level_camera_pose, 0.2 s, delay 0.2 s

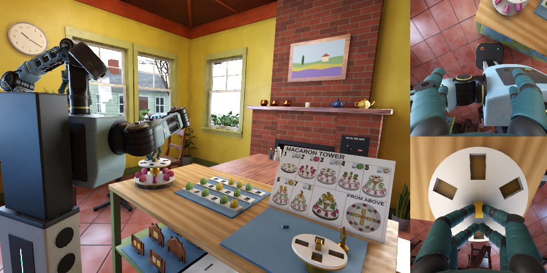R -292 309 1204, 0 100 0, -54 0 -84, 9, tips 19 -12 131, 19 13 131, -19 6 128, -19 -6 128. L -567 -2 950, 0 100 0, 94 0 -35, 112, tips 19 66 131, 19 -66 131, -19 -66 131, -19 66 131. Base. Camera 451, 0 14 99, 100 -3 0
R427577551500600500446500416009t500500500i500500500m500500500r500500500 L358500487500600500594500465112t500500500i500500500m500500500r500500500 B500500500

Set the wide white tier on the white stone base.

R427580551500600500446500416000t500507497i500487494m500496498r500505498
